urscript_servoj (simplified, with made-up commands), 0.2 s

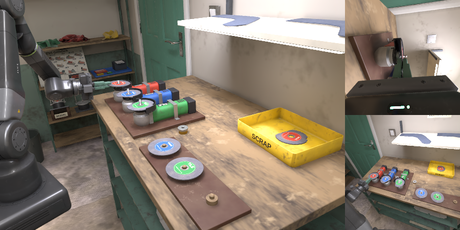R joints -44 36 103 73 -68 51, 546 172 108, 94 -32 -10, 10 -3 99, 2. Torso joints 360. Base. Camera -54 -884 474, 62 67 -42, 71 -70 -7
servoj([-0.7731, 0.6325, 1.7943, 1.2686, -1.1858, 0.8859])
rq_move(250)
set_torso([0.360])
set_base([0.000, 0.000, 0.0000])

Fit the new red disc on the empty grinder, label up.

servoj([-0.7694, 0.6410, 1.7914, 1.2693, -1.1788, 0.8922])
rq_move(254)
